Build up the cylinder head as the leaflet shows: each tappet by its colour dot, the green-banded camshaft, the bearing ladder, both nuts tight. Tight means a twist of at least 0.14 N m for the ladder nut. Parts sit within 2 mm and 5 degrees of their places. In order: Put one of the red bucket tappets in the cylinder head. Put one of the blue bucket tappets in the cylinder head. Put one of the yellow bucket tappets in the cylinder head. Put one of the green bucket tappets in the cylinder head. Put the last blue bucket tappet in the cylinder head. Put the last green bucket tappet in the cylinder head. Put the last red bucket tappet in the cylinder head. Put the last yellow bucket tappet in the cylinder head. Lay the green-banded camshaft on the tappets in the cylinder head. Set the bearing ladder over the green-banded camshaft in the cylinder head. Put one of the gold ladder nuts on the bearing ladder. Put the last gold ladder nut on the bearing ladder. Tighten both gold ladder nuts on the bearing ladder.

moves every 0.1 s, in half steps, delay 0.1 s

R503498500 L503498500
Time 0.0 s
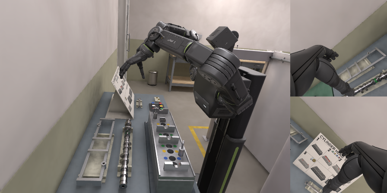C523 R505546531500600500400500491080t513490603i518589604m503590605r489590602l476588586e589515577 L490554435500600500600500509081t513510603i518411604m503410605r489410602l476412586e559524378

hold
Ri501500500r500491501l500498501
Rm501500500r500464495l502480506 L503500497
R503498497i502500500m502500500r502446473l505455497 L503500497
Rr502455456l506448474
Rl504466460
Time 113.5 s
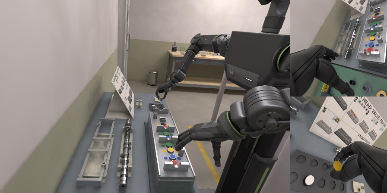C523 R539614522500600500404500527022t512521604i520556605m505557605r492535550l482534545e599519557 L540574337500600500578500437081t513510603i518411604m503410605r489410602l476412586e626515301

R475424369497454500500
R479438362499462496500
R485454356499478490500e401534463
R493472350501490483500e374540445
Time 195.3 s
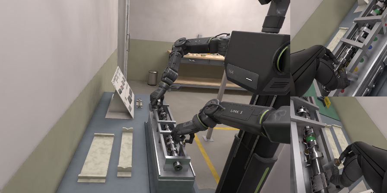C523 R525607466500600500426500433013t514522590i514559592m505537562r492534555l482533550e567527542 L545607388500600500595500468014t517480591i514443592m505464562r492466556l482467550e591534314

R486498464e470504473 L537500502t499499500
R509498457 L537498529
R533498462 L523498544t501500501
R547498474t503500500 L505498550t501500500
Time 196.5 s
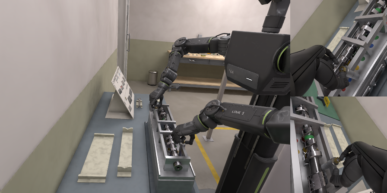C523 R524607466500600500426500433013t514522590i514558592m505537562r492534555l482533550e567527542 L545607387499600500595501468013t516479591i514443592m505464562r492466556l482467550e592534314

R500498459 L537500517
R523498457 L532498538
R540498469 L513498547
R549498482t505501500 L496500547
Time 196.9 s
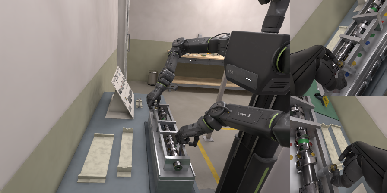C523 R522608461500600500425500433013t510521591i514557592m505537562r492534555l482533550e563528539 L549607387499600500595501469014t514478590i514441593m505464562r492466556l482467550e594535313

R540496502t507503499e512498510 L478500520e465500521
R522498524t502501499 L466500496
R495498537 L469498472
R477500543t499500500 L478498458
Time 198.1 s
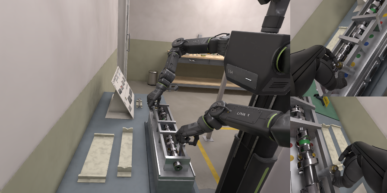C523 R522608461500600500425500434013t508520591i514556592m505537562r492534555l482533550e563528539 L549607389499600500595501468013t514478591i514441592m505464562r492466556l482467550e593536314

R529498514t505502499 L470500503
R508498533t501501500 L464500481
R484500542 L473498462
R467500538t499500500 L489498456
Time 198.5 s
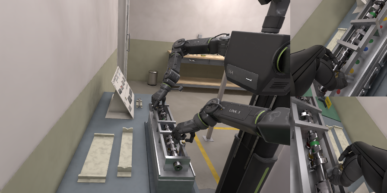C523 R528608461500600500426500433012t515522591i514556592m505537562r492534555l482533550e566529541 L546608392500600500595500468013t514478590i514443592m505464562r492466556l482467550e589536316

R458500519e485486489 L508498455
R463500495i500497499 L521500470t496497499
R479500471 L534500496
R502498458 L540500520t499499500
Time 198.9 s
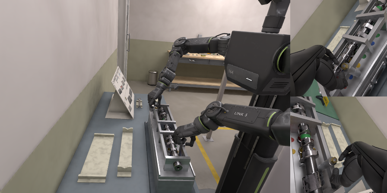C523 R522608466500600500426500433012t515522591i514557592m505537562r492534555l482533550e566527541 L545607385499600500595501468013t515479591i514443592m505464562r492466556l482467550e594534313

R527498459 L528498540e478516517
R542498469 L512498549t500501500e463518528
R547498487 L492500542e458510528
R539498505t506503499 L475500520
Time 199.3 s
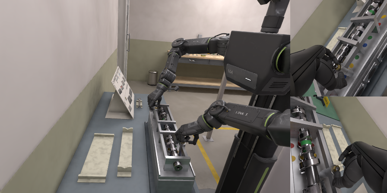C523 R524608460500600500425500433014t510520592i514557592m505537562r492534555l482533550e563529539 L549607391499600500595500468013t514478591i514442592m505464562r492466556l482467550e592536314

R517498528t502501499 L466500490
R497500541t500500499 L467498470
R474500540t499500500 L484498458
R462500527 L499498452t499499500
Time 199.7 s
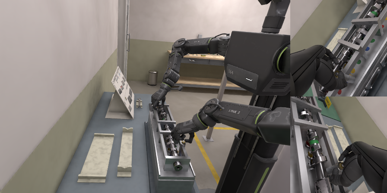C523 R527608463500600500425500433012t515522590i514557592m505537562r492534555l482533550e567528541 L545607391500600500595500468013t515479591i514443592m505464562r492466556l482467550e589536316

R459500505 L515500460t495497499
R468498480 L529500482
R495498462 L538500512t499499500
R518498457e476508476 L535500533
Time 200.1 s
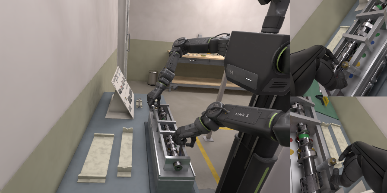C523 R521608465500600500426500433012t514522591i514557592m505537562r492534555l482533550e565527540 L546607385500600500595500468012t514478591i514443592m505464562r492466556l482467550e594534312

R538498465 L521500546t501500500
R546498477 L501500548e458514531
R544498495t508501499 L483500529e461504525
R529498517t504501499 L467498503
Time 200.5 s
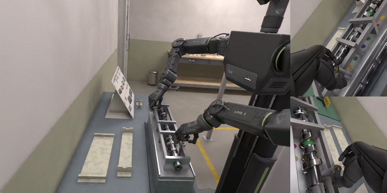C523 R525608460500600500426500433013t512521591i514557592m505537562r492534555l482533550e563529538 L549608392500600500595500468012t514478591i514443592m505464562r492466556l482467550e591537315

R503500536t501500500 L466500477
R482500543 L473498462
R466500534t499500500 L494498454
R458500522 L506500454
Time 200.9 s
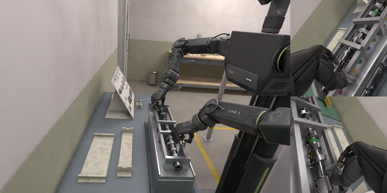C523 R527608463500600499426500433013t515522591i515558592m505537562r492534555l482533550e567528541 L545608390500600500595500468014t518479591i514443592m505464562r492466556l482467550e589536316

R467500506 L509500468t495498499
Lt498499500
hold
L506498497t501500500
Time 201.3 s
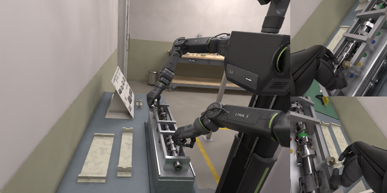C523 R521608466500600500425500433012t514522591i514557592m505537562r492534555l482533550e566527541 L545608384500600500595500468012t514478591i514443592m505464562r492466556l482467550e594534312

R504498502
hold
hold
R501500483 L517500506
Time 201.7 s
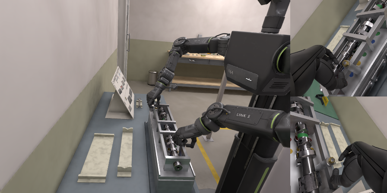C523 R521608466500600500425500433012t514522591i514557592m505537562r492534555l482533550e566527541 L545607384499600500595500468012t514478591i514443592m505464562r492466556l482467550e595534312

R500500467 L530500516
R515498457 L535500530
R530498459 L525500542e474514519
R542498472 L506498548
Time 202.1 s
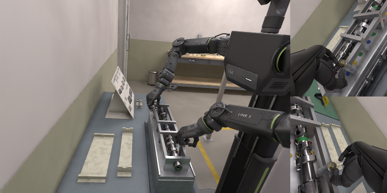C523 R521608462500600500425500433012t513521591i514557592m505537562r492534555l482533550e563528539 L549608386499600500595500469013t514478591i514443592m505464562r492466556l482467550e595535312

R547498487t506502499 L491500541
R534498510t505502499 L474500513
R514498530t501501500 L465500488
R490500542 L470498467
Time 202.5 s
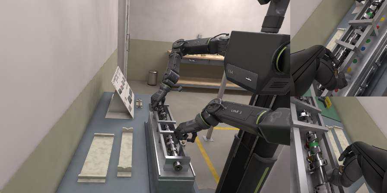C523 R528608460500600500425500433012t515522590i514556592m505537562r492534555l482533550e565530540 L548608393500600500595500468012t514478591i514443592m505464562r492466556l482467550e589537316

R471500540t499500500 L482498457
R462500524 L502498455
R460500504e478488485 L519500464t496498499
R474500478 L533500489
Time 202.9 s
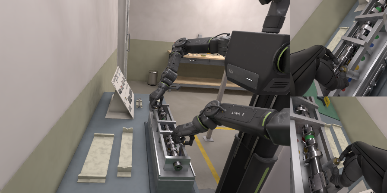C523 R525608466500600500426500433012t515522591i514558592m505537562r492534555l482533550e567528542 L544608387499600500595501469014t516479591i514443592m505464562r492466556l482467550e592535314

R495498462 L539500513
R520498457 L532498535
R538498465 L516498547e465514524
R548498481 L498500545t501500500
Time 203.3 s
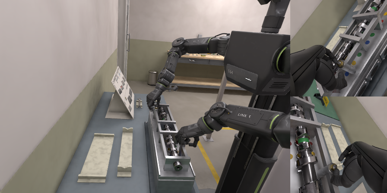C523 R521608462500600500425500433013t511521591i514557592m505537562r492534555l482533550e563528539 L549608387499600500595501469014t514478591i514441592m505464562r492466556l482467550e594536313

R544498498t507502499 L479500527
R523500522t503501499 L468500497
R501500537t501500500 L467500476
R480500540 L478498461
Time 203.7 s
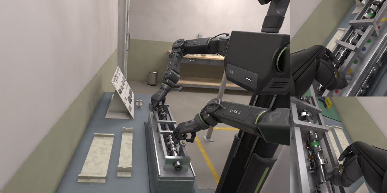C523 R528608461500600500425500433012t515522590i514556592m505537562r492534555l482533550e565529540 L547608393500600500595500468013t514478591i514443592m505464562r492466556l482467550e589537317

R465498532t499500500 L495498453
R458498514 L512498459
R465500488 L528500477t497497499
R487500465 L537500505t499499500
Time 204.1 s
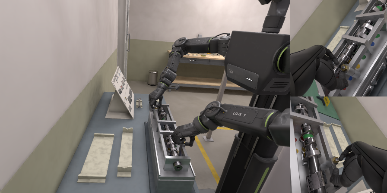C523 R523608466500600500426500433012t514522590i514557592m505537562r492534555l482533550e567527542 L545608386499600500595501468013t515479591i514443592m505464562r492466556l482467550e593534313

R511498455 L537500526
R533496462 L522498542e474518521
R545496472t502500500 L506498548e460516528
R546498491t507501500 L487500536e459508526
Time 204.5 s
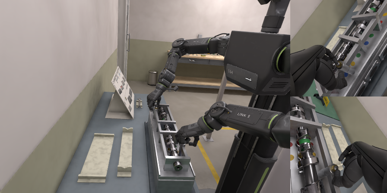C523 R522608461500600500425500433013t508521591i514557592m505537562r492534555l482533550e563529539 L549608388499600500595501469014t514478591i514440593m505464562r492466556l482467550e594536313

R534498510t506501499 L473500511
R510500532t502501500e519486518 L467500484
R488500543t499500500 L470498465
R469500537t499500500 L486498455
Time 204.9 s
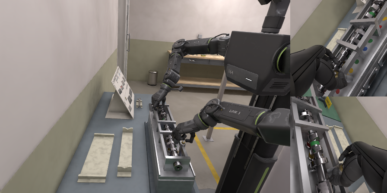C523 R528608461500600500426500433012t516522591i514556592m505537562r492534555l482533550e566529541 L546608392500600500595500468012t514478591i514443592m505464562r492466556l482467550e589537317

R458500525t499500500i500499500 L504498453
R463500498i500497499 L521500470
R477498475 L536500492
R500498459 L537500517
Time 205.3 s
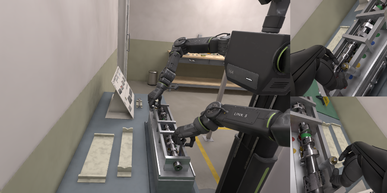C523 R522608466500600500426500433012t514522591i514557592m505537562r492534555l482533550e566527541 L545608385499600500595501468013t514478591i514443592m505464562r492466556l482467550e594534313

R523498457 L531498537
R540498469 L513498547e465518527
R547498484 L496500547e456512529
R538498503500500500500t506503499 L476500522
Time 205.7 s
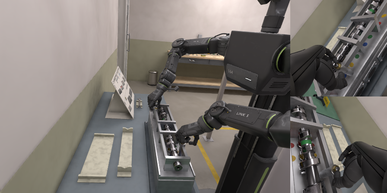C523 R523608461500600500425500433014t510519591i514557592m505537562r492534555l482533550e563529539 L550608390500600500595500468014t514478591i514441592m505464562r492466556l482467550e593537314

R521500526 L465500497
R497498538t500501500 L467498473
R478498541t499500500 L479498459
R465498527 L498498453
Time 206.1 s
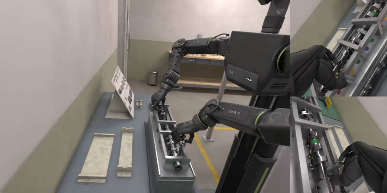C523 R528608463500600500426500433012t515522590i514557592m505537562r492534555l482533550e567529541 L545608391500600500595500468013t515478591i514443592m505464562r492466556l482467550e589537316

R458500511 L513498458
R468500483i500497499e470494476 L529500482t498497499
R486500464 L538500506t500499500
R515498457 L535500530
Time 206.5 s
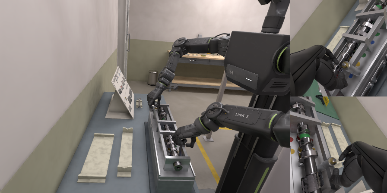C523 R521608465501600500426500433012t514522591i514557591m505537562r492534555l482533550e565527541 L546608385499600500595500468013t514478591i514443592m505464562r492466556l482467550e594534312

R534498461 L523500544
R546498477 L503498548
R548498494t508502499 L484500536e458508528
R533498516t508503499 L469498507e469494517
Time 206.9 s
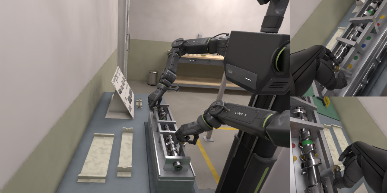C523 R524608460501600500426500433014t509520591i514556591m505537562r492534555l482533550e563529538 L550608391500600500595500468012t514478591i514442592m505464562r492466556l482467550e592538315

R511500536t502501500 L464500481e487484504
R484500542 L472498463
R466500537t498499500 L488498454
R455500519 L508498455t496499499
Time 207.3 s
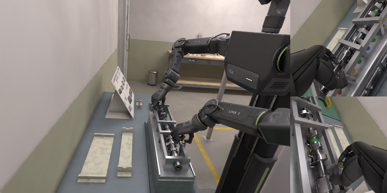C523 R528608463501600499426500433012t516523591i515557592m505537562r492534555l482533550e567528542 L545608391500600500595500468014t518479591i514443592m505464562r492466556l482467550e589536316

R459500497 L524500470t495497498
R479500471i500499500 L538500498t499499499
R501498456 L542500519
R526496457 L529498538
